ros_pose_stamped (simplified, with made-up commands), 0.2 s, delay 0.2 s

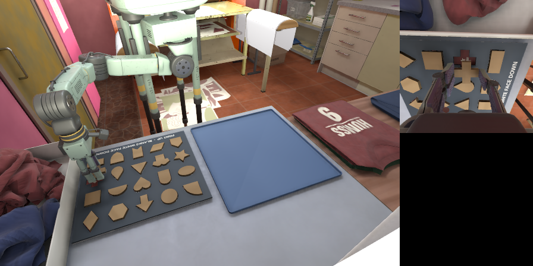R 544 -471 56, 0 1 -100, -99 17 0, 51. Base. Camera 1099 -360 558, -68 34 -65, 49 87 -5
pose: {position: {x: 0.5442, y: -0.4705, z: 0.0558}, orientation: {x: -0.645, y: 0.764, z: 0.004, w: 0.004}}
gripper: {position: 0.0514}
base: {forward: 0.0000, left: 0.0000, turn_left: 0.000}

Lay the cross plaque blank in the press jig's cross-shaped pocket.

pose: {position: {x: 0.5464, y: -0.4885, z: 0.0426}, orientation: {x: -0.635, y: 0.772, z: 0.000, w: 0.001}}
gripper: {position: 0.0457}
base: {forward: 0.0000, left: 0.0001, turn_left: 0.000}
